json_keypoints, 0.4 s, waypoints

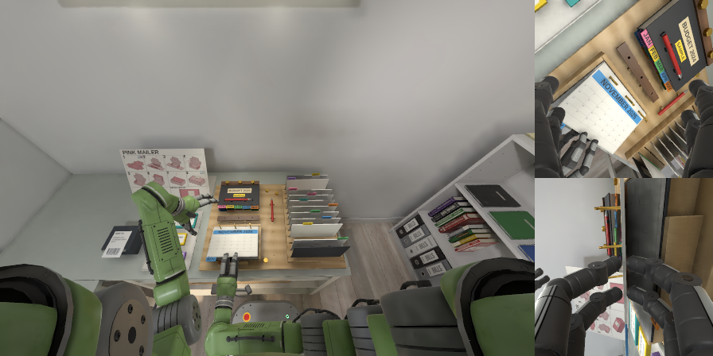R 323 144 89, 97 0 -23, -23 0 -97, 4, tips 18 -10 145, 18 10 146, -18 10 146, -18 -9 145. L 450 254 220, 30 -21 -93, 75 -54 37, 126, tips 18 74 147, 18 -74 147, -18 -74 147, -18 74 147. Base. Camera 108 1 862, 63 -1 -77, -1 -100 0
{"right": {"points": [206.0, 144.0, 117.0, 325.6, 143.9, 101.2, 320.1, 143.9, 77.8], "thumb": [18.5, -9.8, 145.3], "index": [18.4, 10.2, 145.8], "middle": [-18.4, 10.2, 146.4], "ring": [-18.4, -9.5, 145.2]}, "left": {"points": [413.5, 279.7, 331.4, 504.9, 214.2, 247.0, 394.8, 293.6, 192.8], "thumb": [18.4, 74.0, 146.6], "index": [18.4, -74.1, 146.5], "middle": [-18.4, -74.1, 146.5], "ring": [-18.4, 74.1, 146.5]}, "base": [0.0, 0.0, 0.000]}

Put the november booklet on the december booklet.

{"right": {"points": [181.5, 139.0, 118.7, 299.7, 139.2, 94.4, 292.2, 139.2, 70.7], "thumb": [18.5, -9.4, 145.2], "index": [18.4, 10.3, 145.6], "middle": [-18.4, 11.2, 146.2], "ring": [-18.4, -9.9, 145.2]}, "left": {"points": [413.4, 279.5, 331.5, 504.7, 214.1, 247.1, 394.7, 293.6, 193.0]}}
